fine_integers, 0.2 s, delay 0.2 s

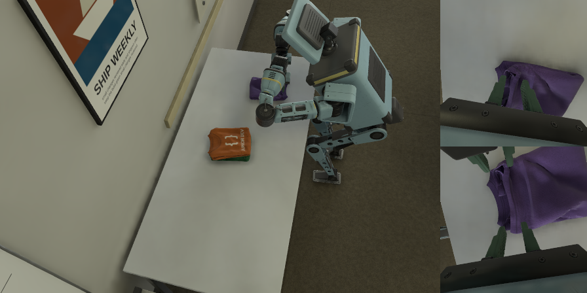R 394 -58 78, -4 24 -97, 99 10 -2, 30. L 380 63 77, -1 -4 -100, 100 8 -1, 30. Base. Camera 194 1460 1638, 22 -51 -83, -96 -26 -10
39386,-5811,7762,-19732,-21785,-2227,3026,38005,6296,7678,21193,22974,-524,3041,0,0,0

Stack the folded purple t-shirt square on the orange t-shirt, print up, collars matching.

42730,-5562,9368,-19748,-21691,-2034,3026,41386,6634,9376,21220,23015,-679,3041,1,9,1
